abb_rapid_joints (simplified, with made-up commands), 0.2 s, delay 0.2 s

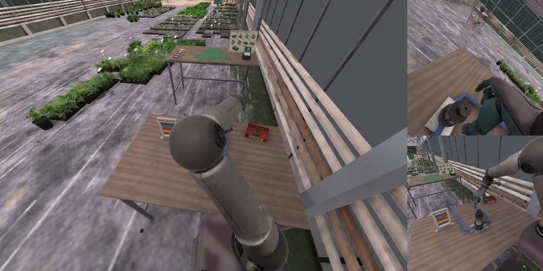R joints -59 38 -69 101 -108 -85 60, 458 188 251, 0 0 -100, -4 100 0, 54, tips 14 0 124, 15 94 125, 6 44 74, -10 40 65, -21 39 59. Torso joints 744. Base. Camera 20 162 777, 66 5 -75, 8 -100 0
MoveAbsJ [-59.4,37.6,-68.5,100.5,-108.3,-85.4,60.0], v10, fine, tool0;
g_MoveTo 54.3;
Set_thumb [14.1,-0.4,124.1];
Set_index [15.2,94.2,125.0];
Set_middle [6.2,43.5,74.0];
Set_ring [-9.7,40.2,65.4];
Set_little [-21.5,39.0,59.3];
Set_torso [743.8];
Set_base [0.0,0.0,0.0];

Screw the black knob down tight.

MoveAbsJ [-65.3,30.8,-75.6,99.1,-114.3,-89.1,65.9], v150, fine, tool0;
g_MoveTo 54.7;
Set_thumb [14.6,-0.1,124.0];
Set_index [15.2,94.3,124.9];
Set_middle [6.2,43.7,74.2];
Set_ring [-9.8,40.5,65.1];
Set_little [-20.8,39.5,59.5];
Set_base [-0.1,0.0,0.0];
